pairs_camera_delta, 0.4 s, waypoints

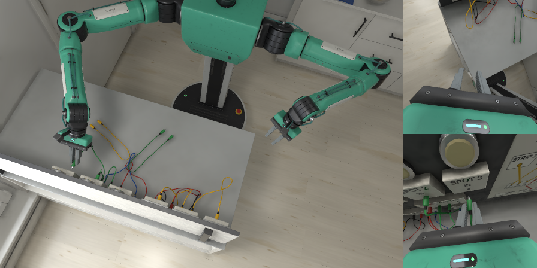R -498 103 1213, -23 86 45, -95 -29 7, 12. L 286 16 1255, -40 51 76, -61 -77 19, 31. Base. Camera 1468, 6 -39 -92

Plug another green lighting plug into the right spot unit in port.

R: position x=-8 y=+12 z=-10 rotation rx=+0.0 ry=-0.1 rz=+0.0 grip=-12 | L: position x=+0 y=+0 z=+0 | base forward=+0 left=+0 turn_left=+0.0
